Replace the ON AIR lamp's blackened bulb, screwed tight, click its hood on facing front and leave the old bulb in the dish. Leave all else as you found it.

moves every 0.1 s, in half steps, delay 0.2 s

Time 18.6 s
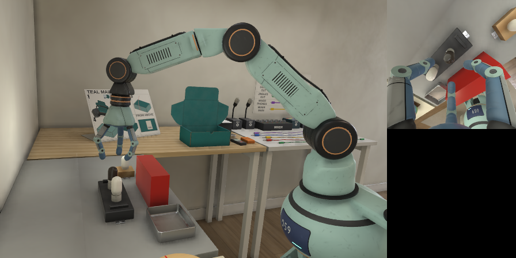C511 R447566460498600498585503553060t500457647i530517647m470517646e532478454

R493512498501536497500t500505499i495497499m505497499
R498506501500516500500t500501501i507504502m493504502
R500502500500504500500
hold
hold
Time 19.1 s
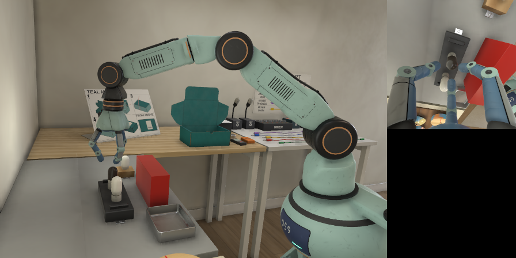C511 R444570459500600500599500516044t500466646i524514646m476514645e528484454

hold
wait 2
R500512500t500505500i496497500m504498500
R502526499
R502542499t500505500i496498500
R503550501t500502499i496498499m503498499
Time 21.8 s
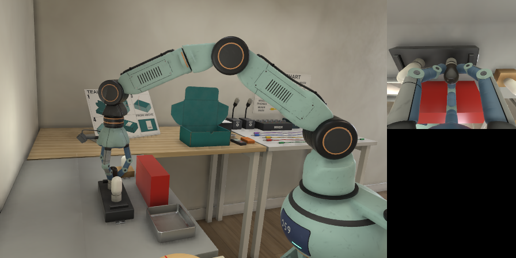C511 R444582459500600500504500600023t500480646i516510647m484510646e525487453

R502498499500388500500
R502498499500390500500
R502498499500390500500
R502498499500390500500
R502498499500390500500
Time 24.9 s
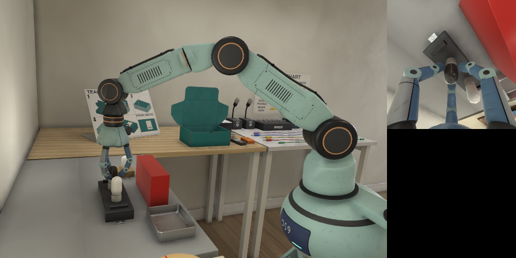C511 R444581459500600500560500420035t500474646i522512647m479512646e525487454

R500502500500610500500
R500502500499608498500
R500500500499610498500
R500500500500610500500
R500500500500608500500
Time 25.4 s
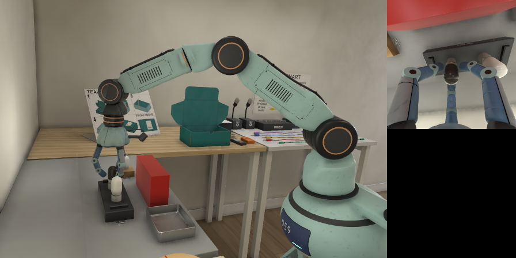C511 R444581459500600500461500408037t500474646i523513647m477513647e525487454

R500500500500610500500
R500500500500610500500
R500500500500610500500
R500500500498610501500
R500500500498610501500
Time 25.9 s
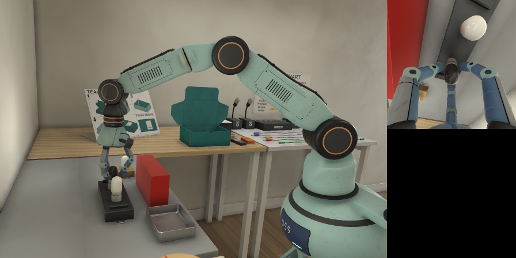C511 R444581459500600500401500486037t500474646i523513647m477513647e525487453

R500500500499610498500
R500500500499610498500
R500500500500608500500
R500500500500610500500t500504500i495498500m504498500
R500500500500610500500
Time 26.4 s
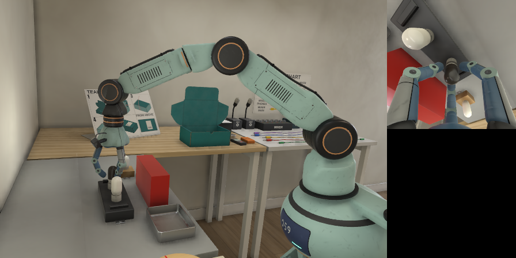C511 R444581459500600500438500579037t500474646i523513647m477513647e525487454

R500500500500602500500t500504500i495497500m504498500
R500500500500564500500t500504500i495497500m504497500
R500500500500514500500t500504500i495497500m504497500
R500500500500458500500t500504500i499500499m504497500
R500500500500412500500t500506497i490495495m509495496
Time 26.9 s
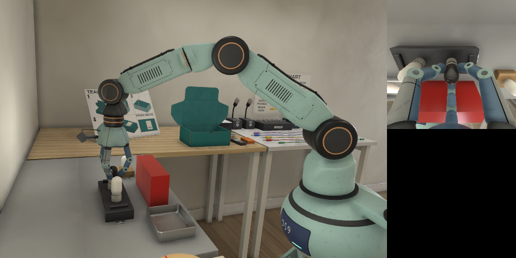C511 R444581459500600500513500599027t500479646i518510647m481511647e525487454

R500500500500392500500t500513494i482489489m518491490
R500500500500392500500t500518490i475484484m525487484
R500498500500390500500
R500498500501392502500m523488485
R500496500501390502500i476486485
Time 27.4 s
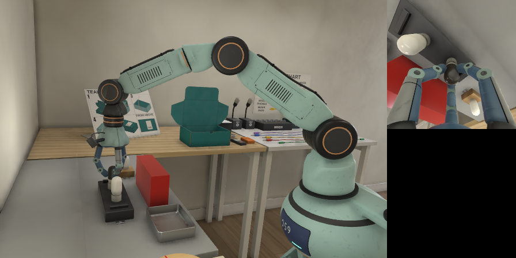C511 R444581459500600500434500575023t500481646i517510646m483509646e525487454

R500496500500390500500
R500496500500390500500
R500496500500390500500
R500496500500390500500
R500496500500390500500
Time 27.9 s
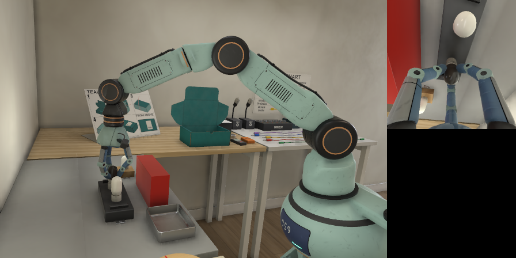C511 R444581459500600500402500482023t500481646i517510646m483509646e525487454

R500496500501390502500
R500496500501392502500
R502496499500392500500i477485485m524489485
R500496500500392500500
R500494500501390502500
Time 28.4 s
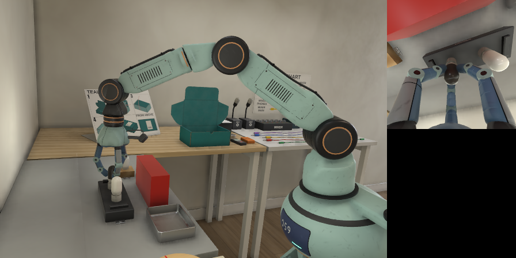C511 R444581459500600500465500406023t500481646i517510646m483509646e525487454

R502494499501390502500
R502494499500390500500
R500494500500392500500
R500494500501392502500
R502494499501398502500
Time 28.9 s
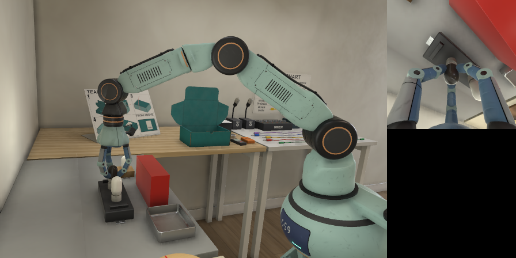C511 R444581459501600500563499423023t500481646i517509646m483509646e525487454

R502494499500434500500
hold
hold
hold
R500496500500498500500t500509496i487492494m513494494
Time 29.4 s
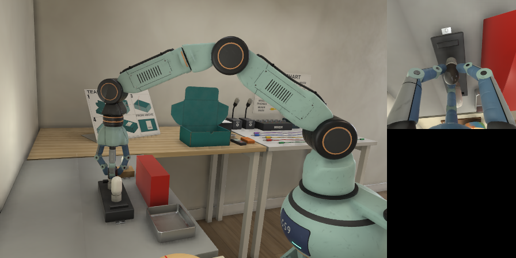C511 R444581459501600500596500471023t500481646i517509646m483509646e525487453

R500496500500504500500t500501500i499500500m501500500
R500498500498544501500t500498500i502501500m498501500
R500498500498586501500t500496500i503502500m497502500
R503500501500604500500t500496499i503502499m496502499
R502500499501608497500
R500502500499610498500t500498500i503502500m497501500
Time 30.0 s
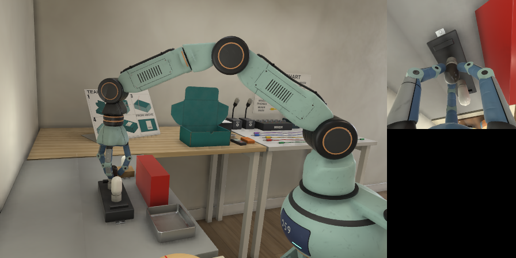C511 R444580459500600499581500442028t500478646i520510647m481511647e525487454

R500502500500610500500
R500500500500610500500t500499501i501501500
R500500500499610498500t500499501m499501500
R500502500499608498500
R500500500500610500500
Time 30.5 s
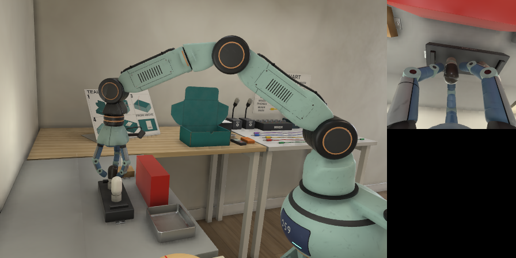C511 R444581459500600500491500400036t500475646i523513647m478512646e526487454

R500500500500610500500
R500500500500610500500
R500500500499610498500
R500500500499610498500
R500500500500610500500
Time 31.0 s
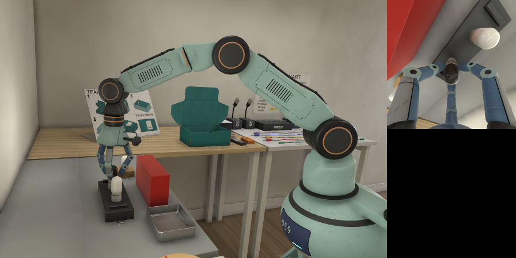C511 R444581459500600500410500457037t500474647i523513647m477513646e526487453

R500500500500608500500
R500500500500608500500
R500500500500610500500
R500500500500610500500
R500500500500610500500t500505500i496498500m504498500
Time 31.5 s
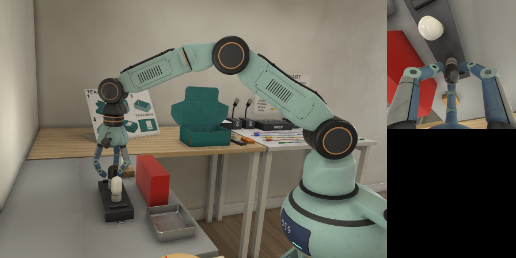C511 R444581459500600500417500556037t500474647i523513647m477513646e525487453

R500500500500608500500
R500500500500602500500t500505500i496498500
R500500500500566500500t500505500i496498500m504498500
R500500500500516500500t500505500i496498500m504498500
R500500500500458500500t500500499i499500500m504497500
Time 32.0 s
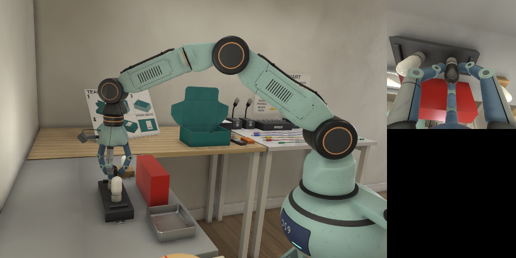C511 R444581459500600500504500600029t500478647i520511647m480512646e525487453

R500500500500412500500t500505498i494497498m504497498
R500500500500394500500t500512494i485491492m514492492
R500500500500390500500t500520491i478486486m522488487
R500498500500390500500t500520490i477485485m523488486
R500498500498390501500m523488486
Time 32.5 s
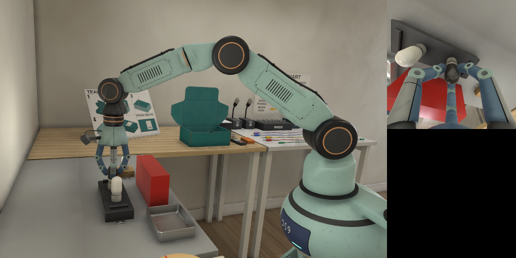C511 R444581459500600500461500592025t500480647i517511647m482510646e525487453

R500498500498390501500
R500496500501390502500
R500496500501392502500i478484485
R500496500500392500500
R500496500500390500500
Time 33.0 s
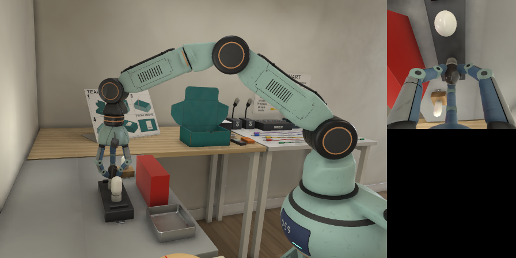C511 R445581459500600500401500513023t500481646i517511646m483510646e526487454

R499496498500390500500
R499496498501390502500
R499496498501392502500
R499496498500390500500
R501496497500390500500
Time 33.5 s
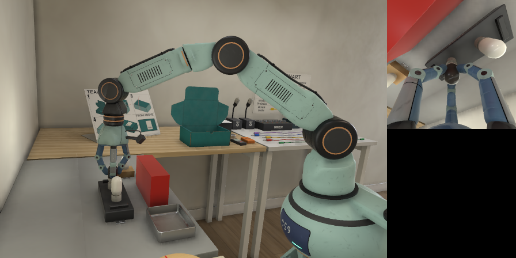C511 R444581459500600500438500421023t500481646i517510646m483510646e526487454

R502496499500390500500
R502496499500390500500
R502496499500390500500
R502494499499390503500i478484485m523489486
R502494499498390501500
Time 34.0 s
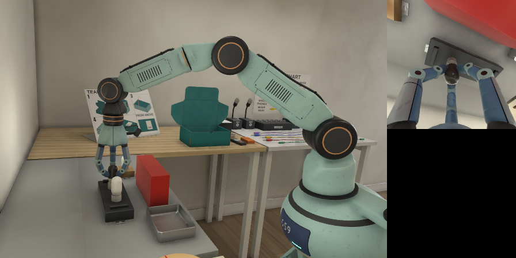C511 R444580459501600500536500407023t500481646i517510646m483510646e525487454

R502494499500398500500
R502494499500436500500
R502494499500478500500
hold
hold
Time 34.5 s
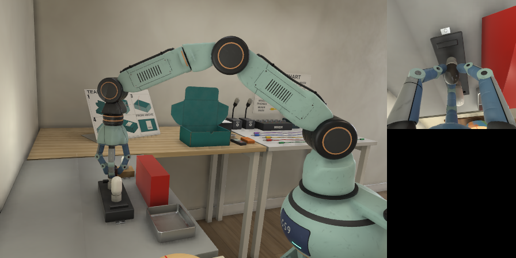C511 R444580459501600500595499469023t500481646i517510646m483510646e525487454

R502496499500498500500t500510496i488491494m512494494
R502498499500504500500t500501500i499500500m500499500
R502498499500542500500t500498500i502501500m498501500
R503498501500582500500t500496500i503502500m496502500
R501500502500602500500t500494499i504503499m495503499
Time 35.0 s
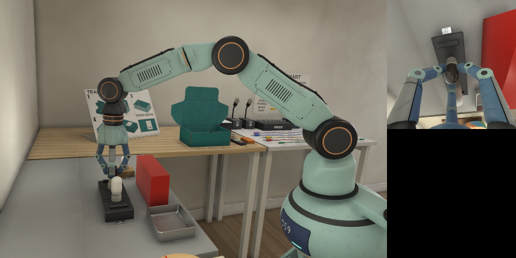C511 R444580459500600500594500466025t500480647i519510647m483510646e525487453

R500500500500606500500t500494499m495503500
R500502500499606498500t500497500m497501501
R500502500499606498500
R500500500500604500500
R500500500500606500500
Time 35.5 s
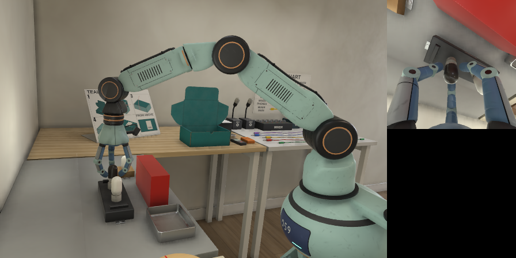C511 R445580459500600500527500404038t500473646i523513646m477513647e526487454

R500500500500604500500
R500500500499606498500
R500500500499606498500
R500500500500604500500
R500500500500604500500
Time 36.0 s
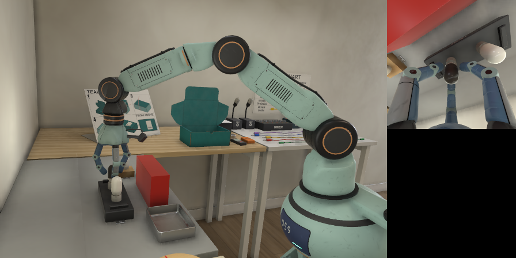C511 R444580459500600500434500425037t500473647i523513646m477513647e526487454

R500500500500606500500
R500502500500606500500
R500500500500606500500
R500500500500604500500
R500500500500606500500
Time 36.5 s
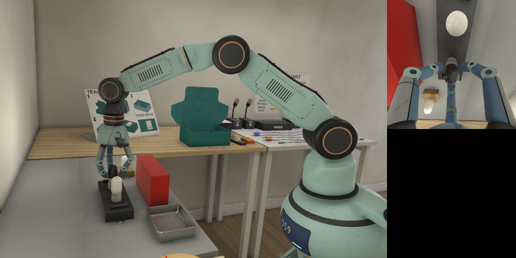C511 R444580459500600500401500514037t500473647i523513646m477513647e526487453

R500500500498604501500
R500500500498604501500
R500500500499606498500
R500500500499606498500
R500500500500606500500
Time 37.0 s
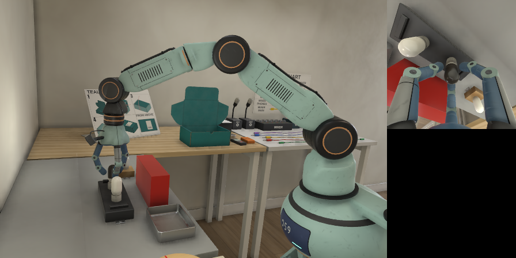C511 R444580459500600500458500591037t500473647i523513646m477513647e526487454

R500500500500604500500t500505500i497498501m505497500
R500500500500604500500
R500500500500598500500t500505500i496498501m506497500
R500500500500560500500t500505500i495497500m506497500
R500500500500522500500t500505500i494497500m506497500
